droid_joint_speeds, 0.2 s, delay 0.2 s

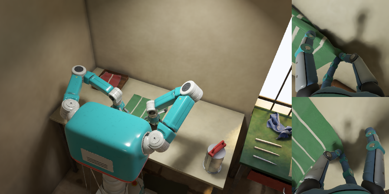R joints 119 43 -116 133 -105 53 113, 357 -129 54, 25 0 -97, -97 -5 -25, 0, tips 0 -5 124, 76 0 122, 0 4 127, -75 0 122. L joints 84 47 -80 132 -106 85 -75, 348 124 52, 17 0 -98, -98 -3 -17, 0, tips 0 5 122, 76 0 121, 0 -7 122, -75 0 122. Torso joints 334. Base. Camera -716 -554 1460, 64 29 -71, 41 -91 0

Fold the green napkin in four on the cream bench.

[-0.10, -0.05, -0.02, 0.05, -0.18, 0.05, 0.16, 1.00, 0.000, 0.000, 0.000, 0.000, 0.000, 0.000, 0.000, 0.000, 0.000, 0.000, 0.000, 0.000, -0.08, -0.03, -0.07, 0.02, -0.09, -0.02, 0.04, 1.00, 0.000, 0.000, 0.000, 0.000, 0.000, 0.000, 0.000, 0.000, 0.000, 0.000, 0.000, 0.000, 0.000, 0.000, 0.000, 0.00]
